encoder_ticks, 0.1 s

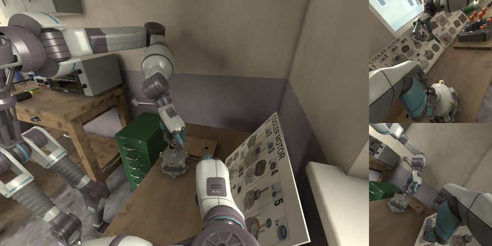R joints 76 30 -42 71 119 -80 -76, 771 -64 170, -9 56 -82, -14 81 57, 19, tips 24 31 133, 25 86 135, 8 54 93. L joints 120 58 -116 128 43 -45 58, 603 137 111, 2 0 -100, -85 53 -2, 11, tips 24 -35 134, 26 -78 135, 9 -56 79. Torso joints 458. Base. Camera 811 -359 535, -27 82 -51, 96 28 -4
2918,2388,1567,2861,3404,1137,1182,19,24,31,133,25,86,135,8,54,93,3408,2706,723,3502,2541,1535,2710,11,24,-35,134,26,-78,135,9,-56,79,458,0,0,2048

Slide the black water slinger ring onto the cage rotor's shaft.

2918,2388,1567,2861,3404,1137,1182,19,24,30,133,25,86,135,8,55,93,3398,2704,724,3499,2530,1538,2714,0,24,-41,131,27,-72,133,9,-55,80,458,0,0,2048
